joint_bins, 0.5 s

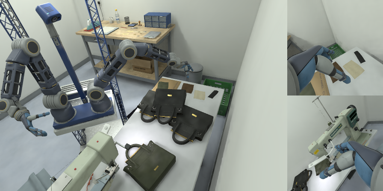R joints 19 -10 -10 142 81 64 -30, 525 -87 1154, 10 97 -23, 93 -17 -32, 81, tips 13 -10 103, 18 89 104, 3 90 105, -11 90 102. L joints 87 43 -4 81 -25 11 77, 208 845 988, 37 35 -86, 68 -73 -1, 61, tips 13 11 103, 13 -89 104, 5 -37 62, -8 -34 55. Torso joints 507. Camera 1159 300 1701, -76 13 -64, 26 96 -12

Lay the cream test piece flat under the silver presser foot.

128 128 128 128 128 128 128 255 128 128 128 128 128 128 128 128 128 128 128 128 131 165 127 97 132 121 126 166 128 124 129 127 132 129 128 128 128 128 128 128 128
